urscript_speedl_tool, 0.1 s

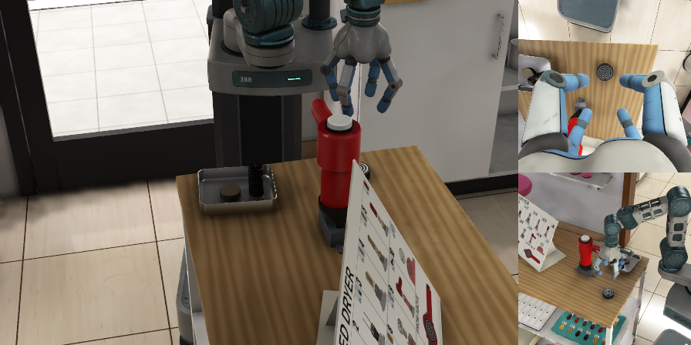R 176 721 1399, -1 100 0, 85 0 -53, 76, tips 0 -48 158, 47 0 158, 0 47 157, -47 0 157. Base. Camera 901, -1 53 84, 100 3 0

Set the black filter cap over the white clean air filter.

speedl(in_tool([0.003, 0.001, 0.221, 0.00, 0.00, 0.00]), a=5)
rq_move(135)
set_thumb([0.000, 0.000, 0.000])
set_index([0.000, 0.000, 0.000])
set_middle([0.000, 0.000, 0.000])
set_ring([0.000, 0.000, 0.000])
set_base([0.000, 0.000, 0.00])
